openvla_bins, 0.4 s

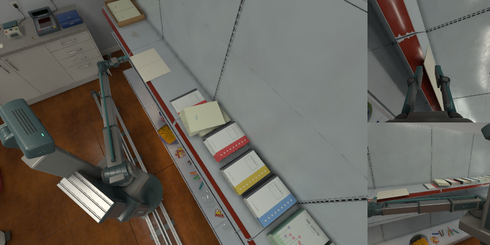R -528 -594 1553, 86 -43 28, 17 -26 -95, 28. Base. Camera 1115, 1 -46 -89

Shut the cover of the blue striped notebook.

151 117 136 128 129 128 75 128 128 128
